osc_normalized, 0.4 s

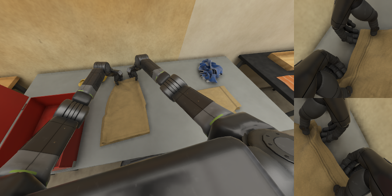R 671 -61 16, -7 -5 -100, 83 56 -8, 34, tips 15 20 124, 21 71 125, 4 68 125, -13 66 122, -28 67 109. L 659 59 17, -6 4 -100, -86 51 7, 28, tips 15 -22 125, 21 -67 126, 4 -63 126, -12 -66 122, -28 -75 110. Base. Head -14 54. Camera 74 -18 595, 54 -14 -83, -25 -97 1

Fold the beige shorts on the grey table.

[-0.015, -0.009, 0.001, -0.018, 0.015, 0.001, 0.76, -0.004, 0.024, 0.001, 0.000, -0.022, 0.001, 0.000, -0.033, 0.001, 0.000, -0.043, 0.000, 0.002, -0.047, 0.000, -0.013, 0.007, -0.003, 0.015, 0.019, -0.001, 0.74, -0.004, -0.022, 0.002, 0.001, 0.040, 0.000, 0.000, 0.036, 0.001, 0.000, 0.039, 0.000, -0.001, 0.035, 0.000, 0.000, 0.000, 0.000, 0.000, 0.000]
